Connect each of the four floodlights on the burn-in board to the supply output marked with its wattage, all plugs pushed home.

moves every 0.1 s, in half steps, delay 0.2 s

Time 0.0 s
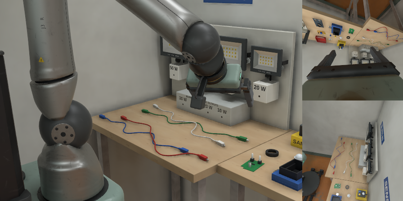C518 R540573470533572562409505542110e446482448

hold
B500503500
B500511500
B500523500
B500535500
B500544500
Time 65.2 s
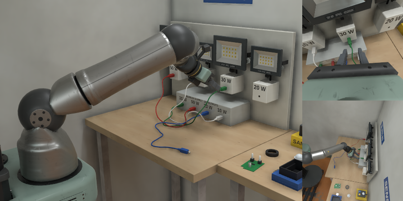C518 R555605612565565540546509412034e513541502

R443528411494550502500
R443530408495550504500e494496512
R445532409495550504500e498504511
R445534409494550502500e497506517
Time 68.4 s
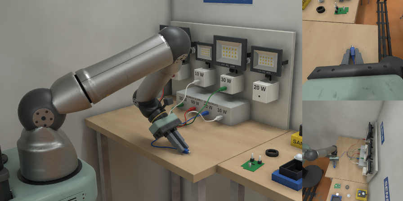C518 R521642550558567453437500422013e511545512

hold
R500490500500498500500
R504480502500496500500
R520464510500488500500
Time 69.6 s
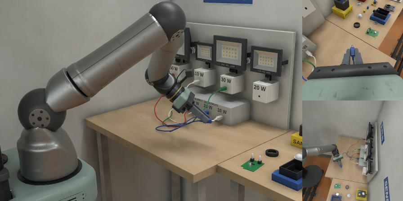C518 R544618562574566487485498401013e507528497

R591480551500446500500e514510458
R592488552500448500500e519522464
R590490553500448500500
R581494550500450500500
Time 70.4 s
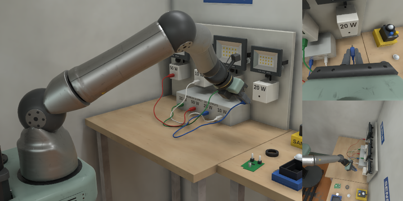C518 R581610582563567539556496417013e512532483

R510504507500498500500
hold
R501500502
hold
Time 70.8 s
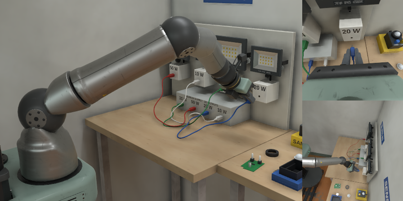C518 R584611586560567544562496422013e514536485

hold
R507494507
R515490514
R517492517
R518496514
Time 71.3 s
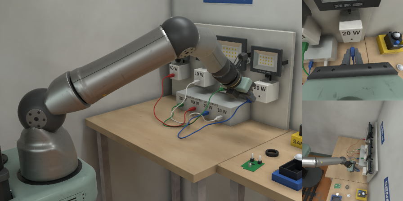C518 R586610587560567544562496421013e514536485

R517498513
R514500512
R514500512
R514500512
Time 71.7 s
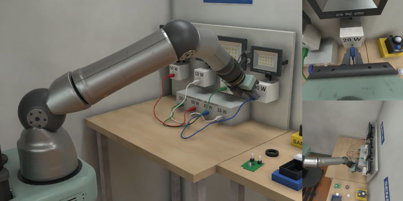C518 R589609590560567544562496421013e514538489

R515500514
R516500516
R514500512
hold
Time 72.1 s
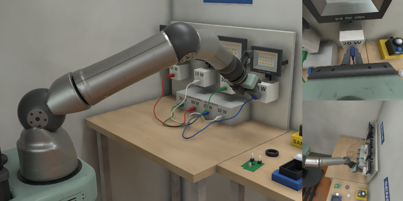C518 R591609591560568543562496421013e515540491

hold
R507500507e505510496
R501500502503498498521e503502490
R498500501e499496496
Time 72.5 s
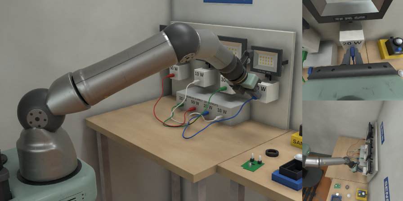C518 R591609591559568543562496421013e515540492

hold
hold
hold
R494494495
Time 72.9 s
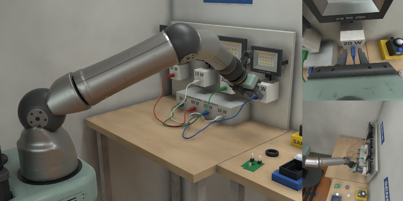C518 R591609592560567544562496422034e515540490

R487488489500500500516
R474482477
R460480465e485460462
R446482453e481454450
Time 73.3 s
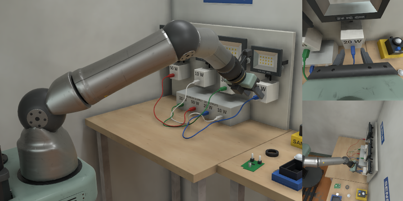C518 R590608590560567545562496422050e514538489

R439486443500500500520e476450443
R441480432e468444439
R447474423e460442435
R452466419e454442432
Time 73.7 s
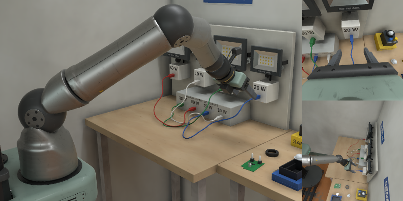C518 R577603579560566545562496422070e510528479

R458464422e450446437
R471472439e457458454
R482482461e470472472
R492492481e483486487
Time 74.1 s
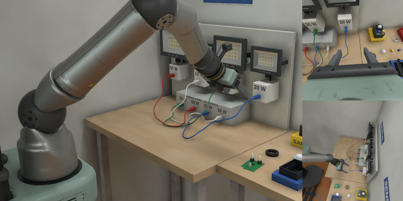C518 R567597564560566545562496422070e500516464

Re495496496
hold
hold
hold
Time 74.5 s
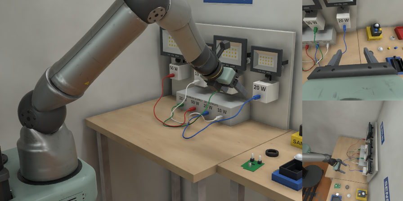C518 R565595558560567545562496422070e496512460

hold
hold
hold
hold
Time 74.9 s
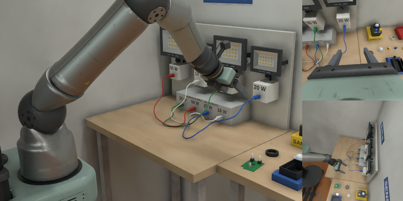C518 R565595558560567544562496422070e496512461

hold
hold
hold
hold
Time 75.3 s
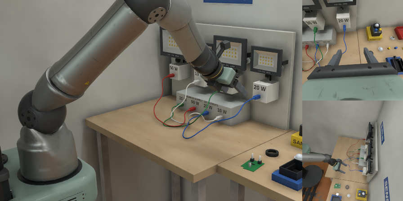C518 R565595558560567544562496422070e496512461

done
